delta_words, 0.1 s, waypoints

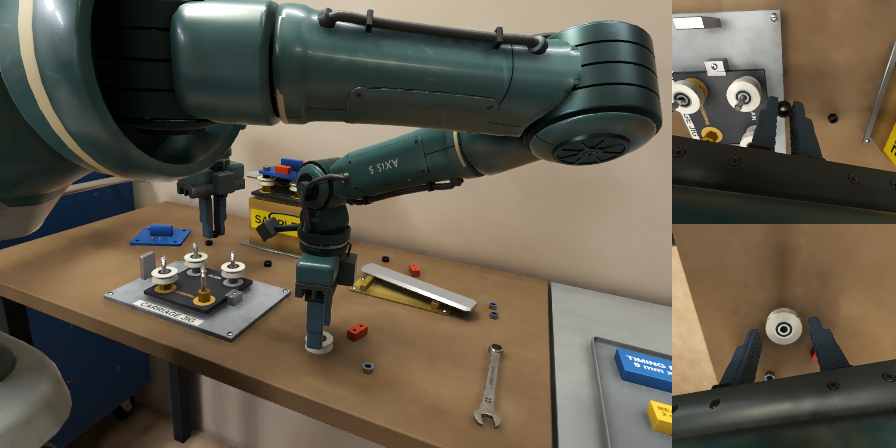R -4 334 534, 0 100 0, 17 0 99, 51. L -209 277 754, 0 100 0, 64 0 77, 15. Base. Camera 365, 2 32 95, 100 -6 0

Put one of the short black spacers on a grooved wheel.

R right 0 tipaway 0 L left 15 up 15 near 32 tipnear 1 ccw 1 close 14 B499500500
